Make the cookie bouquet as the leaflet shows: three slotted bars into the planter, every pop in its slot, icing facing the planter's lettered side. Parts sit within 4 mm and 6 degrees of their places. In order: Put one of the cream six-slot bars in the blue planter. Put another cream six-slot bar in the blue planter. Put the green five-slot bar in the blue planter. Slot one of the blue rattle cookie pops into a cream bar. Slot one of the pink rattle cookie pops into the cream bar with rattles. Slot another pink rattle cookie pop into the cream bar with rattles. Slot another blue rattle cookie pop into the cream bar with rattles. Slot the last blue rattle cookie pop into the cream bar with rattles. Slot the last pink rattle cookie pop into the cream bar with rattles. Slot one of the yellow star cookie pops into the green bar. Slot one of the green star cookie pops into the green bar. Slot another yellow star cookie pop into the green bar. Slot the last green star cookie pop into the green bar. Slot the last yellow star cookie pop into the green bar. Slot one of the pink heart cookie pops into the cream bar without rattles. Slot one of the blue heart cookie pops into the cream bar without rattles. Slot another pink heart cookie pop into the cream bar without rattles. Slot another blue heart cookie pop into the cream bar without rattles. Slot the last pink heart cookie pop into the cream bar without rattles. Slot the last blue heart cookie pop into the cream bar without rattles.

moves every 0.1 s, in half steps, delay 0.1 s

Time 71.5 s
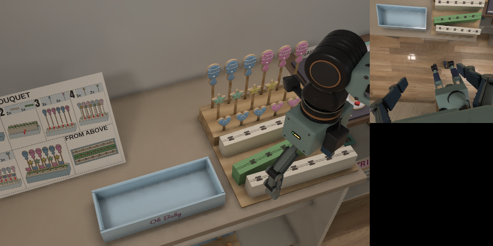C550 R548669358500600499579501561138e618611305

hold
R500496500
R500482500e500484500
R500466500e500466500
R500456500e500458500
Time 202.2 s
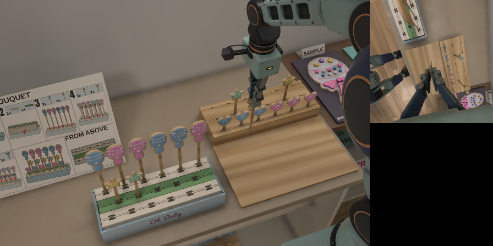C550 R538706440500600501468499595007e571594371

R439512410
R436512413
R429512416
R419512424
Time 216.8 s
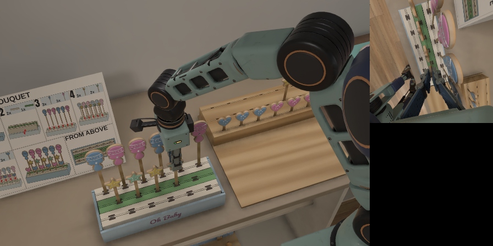C550 R485727407500600503469497595008e545604369

hold
hold
R500502500500500500507
hold
hold
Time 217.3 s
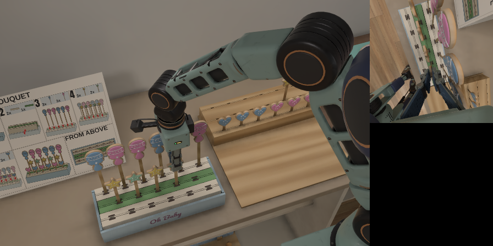C550 R485728407500600503469497595008e545604369

hold
hold
hold
R500488500
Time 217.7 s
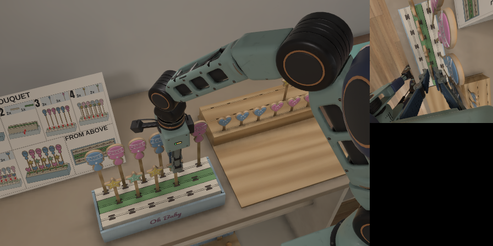C550 R485728407500600503469497595015e545604369

R502476499
R502464499
R502456499
R517452496
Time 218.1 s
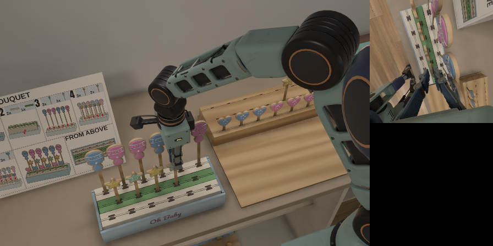C550 R485723407500600503469497595015e547602367

R542456494
R576472497
R599492504
R606506516
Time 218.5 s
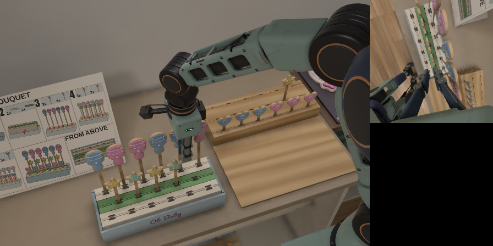C550 R495714406499600503469497595015e557596363

R605514530
R596514551
R586512567499500498500
R576508580
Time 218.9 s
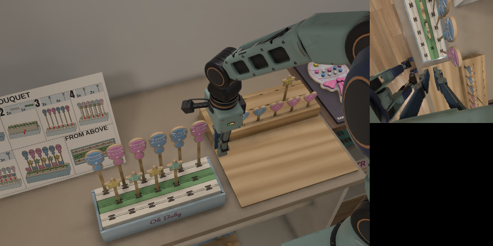C550 R517716413499600503469497595015e567592362

R568504589499500498503
R562504591e496514542
R563504593
R562504591500500497500
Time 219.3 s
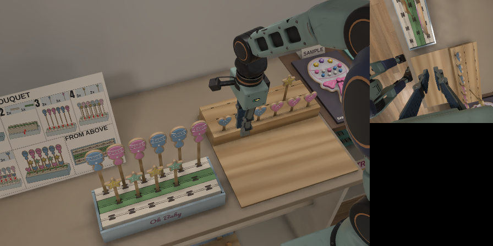C550 R533718432499600502469498595018e568595370

R564502590
R565502592
R565504592500500500503
R563504593
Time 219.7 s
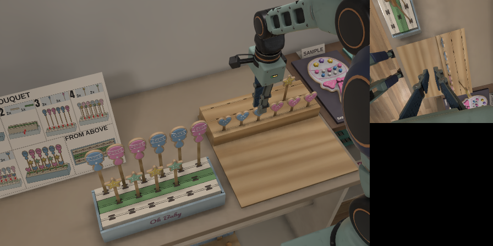C550 R546718452500600501468499595018e569600382

R562504591
R563502593
R562504591
R564504590500500500500
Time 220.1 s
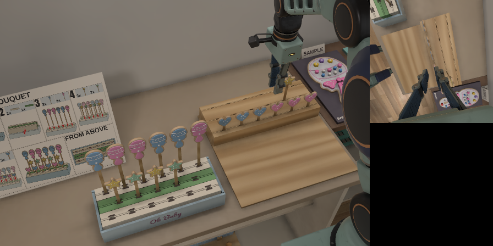C550 R560719473499600500468499595021e573608396

R560506585
R545518564502500499500
R525528537
R508524516
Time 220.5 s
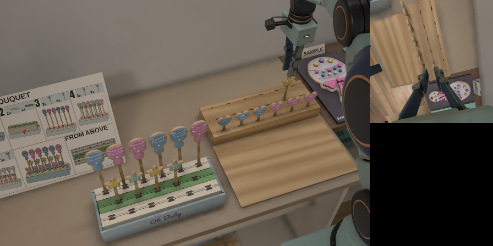C550 R572720490499600499468500595021e578620409

R502516506
R500508500
hold
R500500500
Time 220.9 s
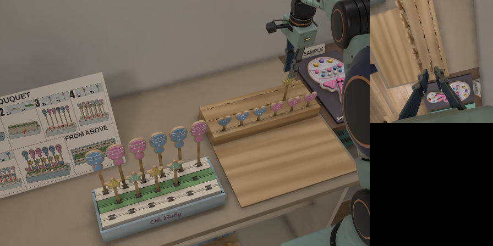C550 R574725493500600500468500595021e578622411

hold
hold
R500512500
R498526501500500500496
R498536501e490516510
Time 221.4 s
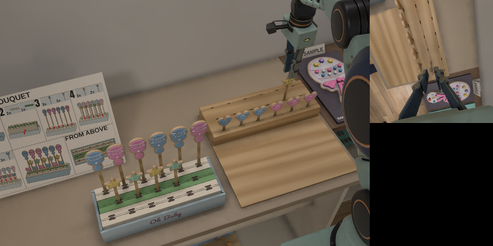C550 R574725493500600500468499595021e578623411

R500538500500500500492
R500530500
R500516500500500500494
R500508500
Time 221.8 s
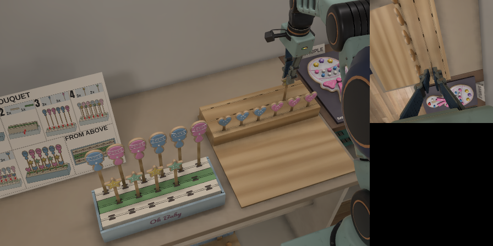C550 R574734493500600500468500595013e577626413

R500504500
hold
hold
R500488500
R500470500
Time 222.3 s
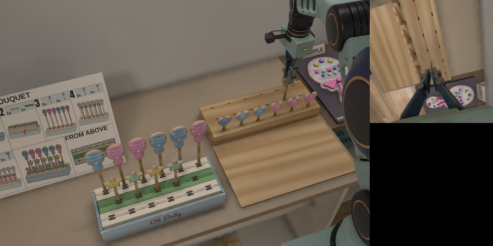C550 R574734493500600500468500595008e577626414

R500446500
R499428498
R499410498
R498402491
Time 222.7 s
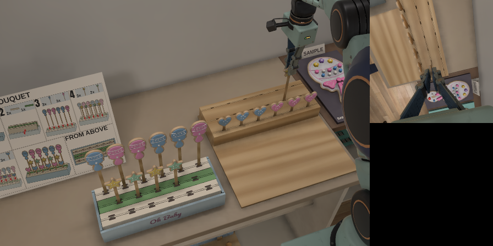C550 R574724493500600500468500595008e578622411

R490414466
R480430441
R471458415
R467484403
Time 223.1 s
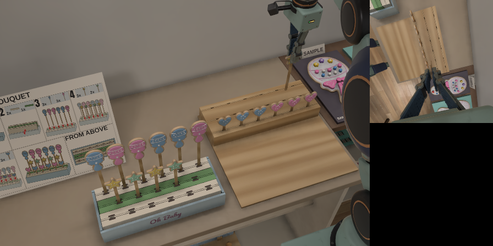C550 R571704484500600501468499595008e578611401

R457500403
R448506405
R442508411
R434508414
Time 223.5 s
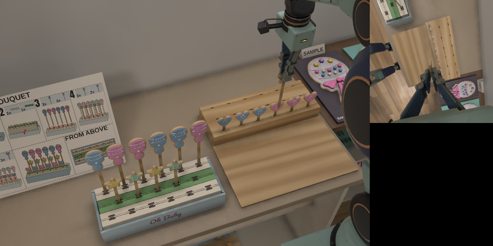C550 R561704462500600501468499595008e576599384

R430508418
R430508421
R431510419
R431510419
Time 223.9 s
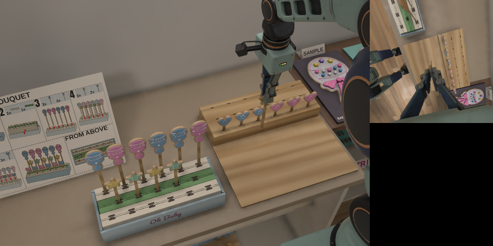C550 R546705444500600501468499595008e574594372

R428508419
R430508421
R431510419
R429510423
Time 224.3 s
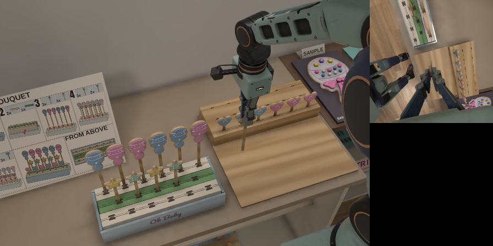C550 R531708426501600500468500595008e573592364

R418510432
R410512450
R400514473500502503500e449516516
R403518492
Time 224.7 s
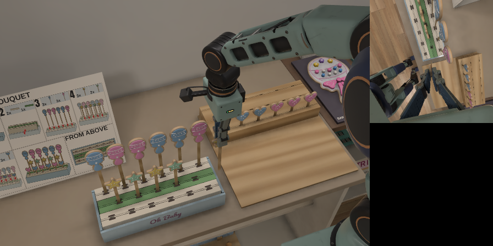C550 R515710413501600500468500595008e568592362

R426526501
R457532504
R481526502
R494518499
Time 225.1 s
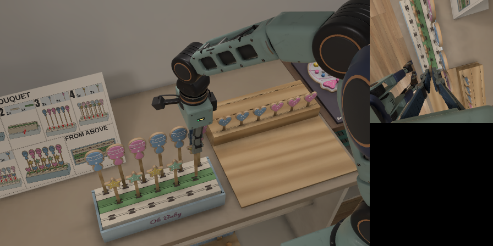C550 R498716412500600500469500595008e557597367

R500508500
R501504502
hold
hold
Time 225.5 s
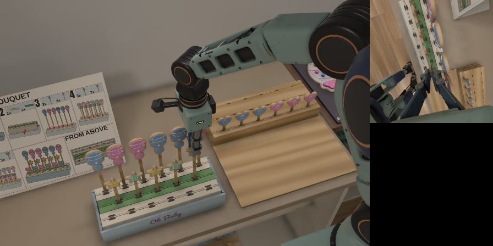C550 R498718412500600500469500595008e556598368

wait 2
R500504500
R500508500
R500510500
R500510500
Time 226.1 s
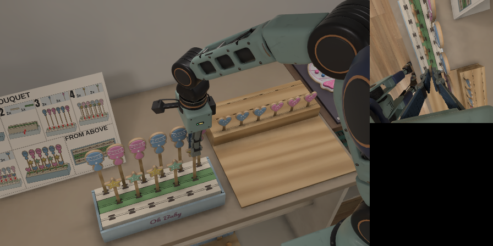C550 R498719412500600500469500595008e556598369

R500510500
R500510500
R500510500
R502510499
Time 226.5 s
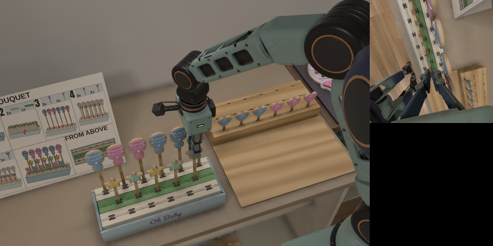C550 R498721412500600500469500595008e555599369

R502510499
R500510497503500500500
R500510497
R499510498
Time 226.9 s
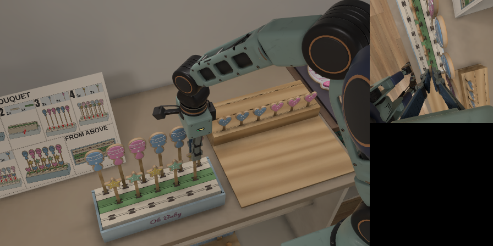C550 R498723412500600501469499595008e554599370

R500510500
R502510499
R500510497503500500500
R500510497
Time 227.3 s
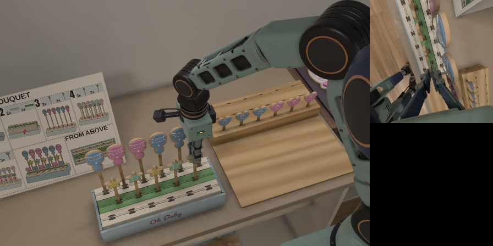C550 R498726412500600502469498595008e553600370

R500510500
R501508502
hold
hold
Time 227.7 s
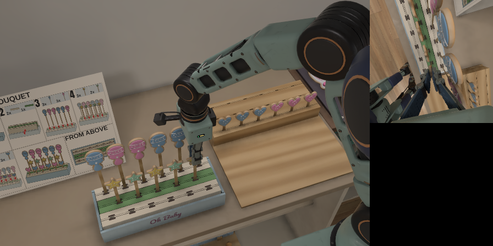C550 R498728412500600503469497595008e552600370

hold
R500500500500500500507
hold
hold
hold
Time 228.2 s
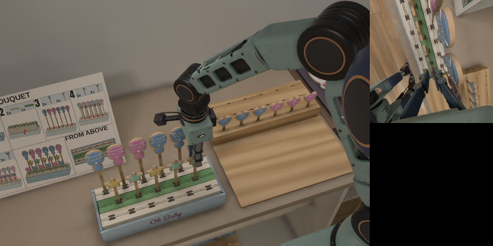C550 R498728412499600503469497595015e552600370

hold
hold
hold
R499490498
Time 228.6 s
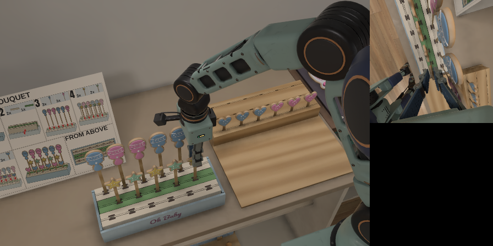C550 R498728412499600503469497595015e552600370

R500478497
R502464499
R503456500
R514454499
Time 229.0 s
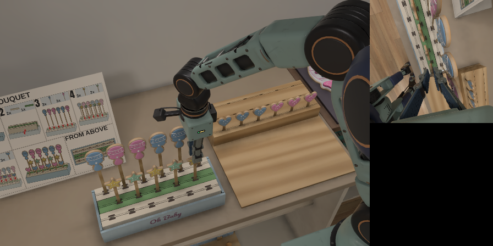C550 R498722411499600503469497595015e555598368

R534462498
R565482501
R589504510
R594516529
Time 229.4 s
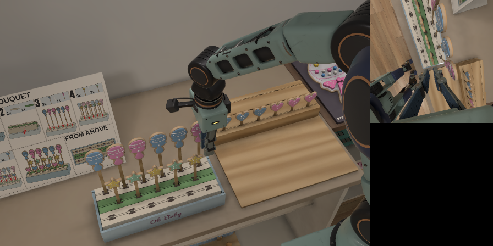C550 R509716412499600503469497595015e562594364

R586518548499500498503
R575520566499500498503
R564520577499500498500
R560520583
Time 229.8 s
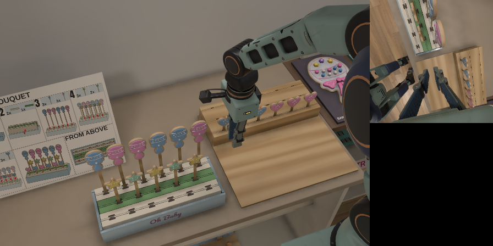C550 R527720423499600502469498595018e568593366

R561522584
R560522583
R560520583500500500500e501526551
R560520583499498498503
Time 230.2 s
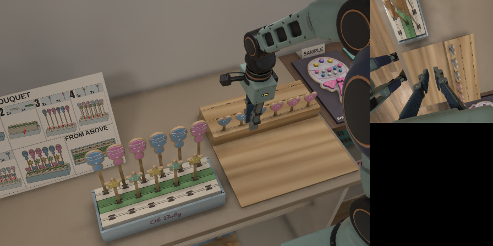C550 R538724440499600501469498595018e569598378

R557520582
R557520582
R560520583
R560522583
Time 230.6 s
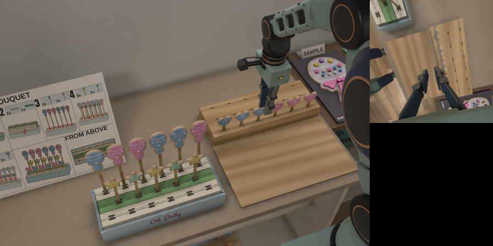C550 R553729461500600500468500595021e570605391

R555522576500500500500
R540528555
R524534535
R510528515
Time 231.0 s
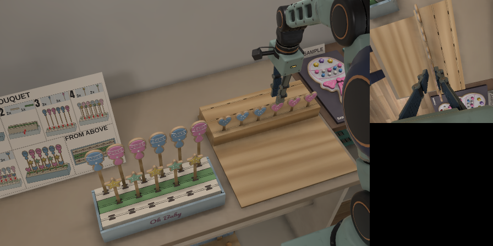C550 R563735475499600499468501595021e575614403

R503518503
R500508500
R499504498
hold
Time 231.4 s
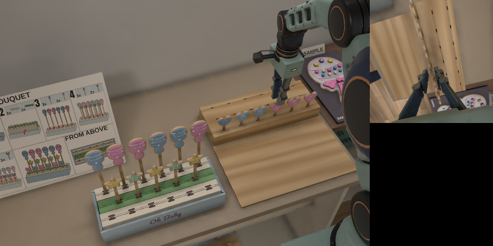C550 R564738476500600500468500595021e575617406

hold
hold
R500512500
R500524500500500500496
R500534500
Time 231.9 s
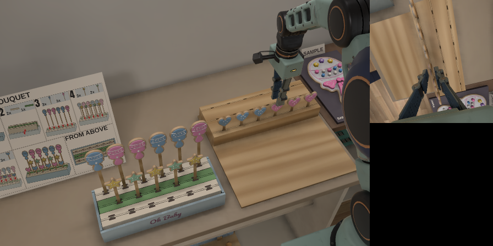C550 R564739476500600500468500595021e575617406

R500536500500500500493
R500528500
R500516500
hold
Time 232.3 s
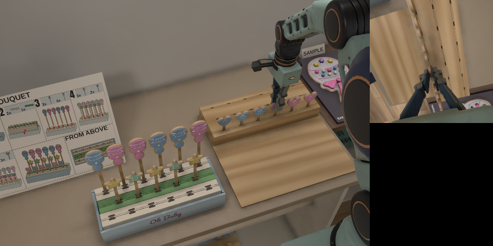C550 R564746476500600500468500595013e574621409

hold
R500500500500500500494
hold
R500502500
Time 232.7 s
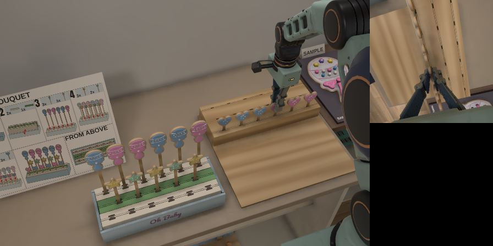C550 R564747476500600500468500595011e574621409

hold
hold
hold
R500486500
R500468500
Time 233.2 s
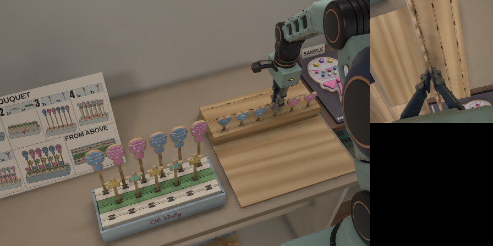C550 R564747476500600500468500595008e574621409

R500446500
R499432498
R492426484
R479434465
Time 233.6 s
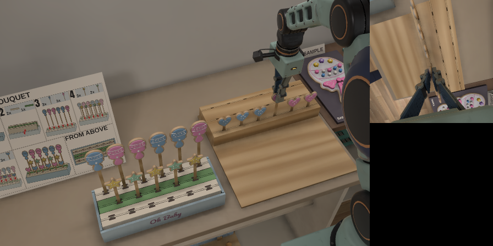C550 R564734475500600500468500595008e575616405

R463460440e481456446
R450484417
R444496406
R445496405
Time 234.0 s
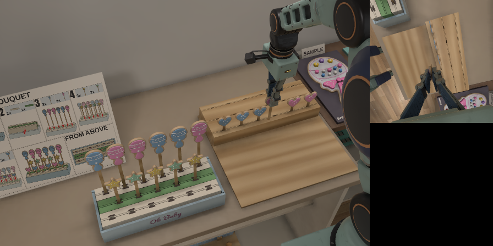C550 R555727460500600500468499595008e572606393

R445498405
R442498405
R444498406
R445496405
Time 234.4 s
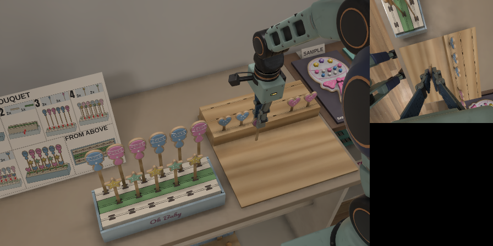C550 R544726442500600501468499595008e570599380

R445496405
R442498405
R438498409
R433498415
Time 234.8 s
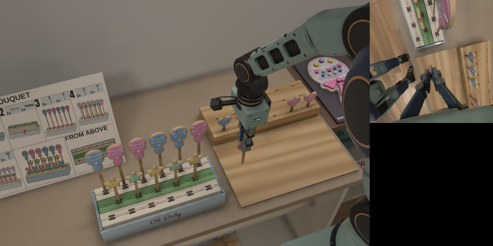C550 R530726418500600501468500595008e568594369

R425498424498500501500
R416498429
R408498441
R401500452
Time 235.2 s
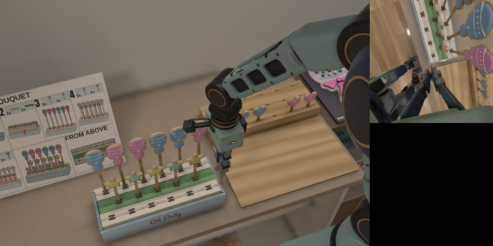C550 R516725403500600500468500595008e564594363

R396500461
R395500464
R395500467e441526497
R395500467
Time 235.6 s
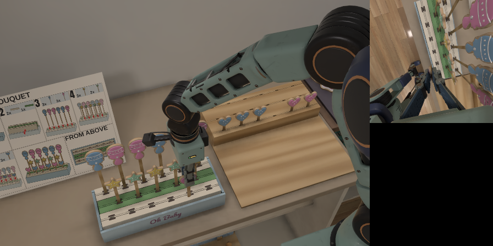C550 R491725393501600500468500595008e553598364

R394500466
R396502469501500502500
R393500471
R392500475
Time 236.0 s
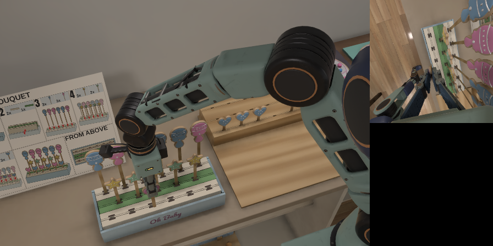C550 R468725385501600500468500595008e539606363

R392500485
R398504496
R424516503
R453526503
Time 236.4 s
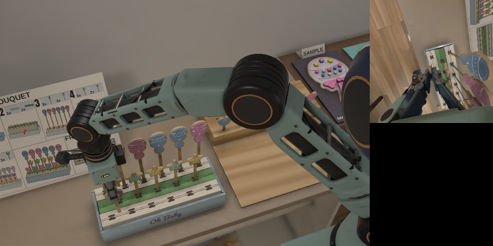C550 R445726382501600500468500595008e524618363

R480524501
R496516501
R501508502
hold
